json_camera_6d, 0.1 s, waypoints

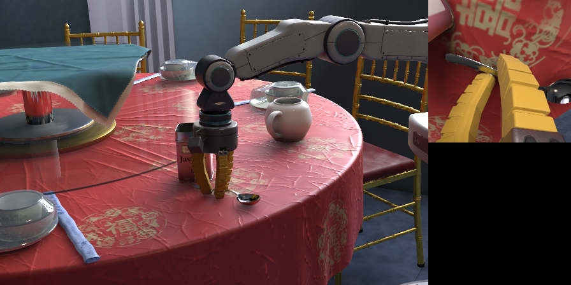R 3 101 1268, 1 96 30, 98 5 -19, 13. Camera 1254, -5 -95 -31
{"arm": {"position": [0.003, 0.101, 1.268], "rotation": [0.194, -0.292, 0.937, 0.981, 0.050, -0.188], "gripper": 0.013}}

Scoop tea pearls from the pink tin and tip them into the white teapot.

{"arm": {"position": [0.003, 0.101, 1.268], "rotation": [0.194, -0.293, 0.936, 0.981, 0.052, -0.187], "gripper": 0.009}}
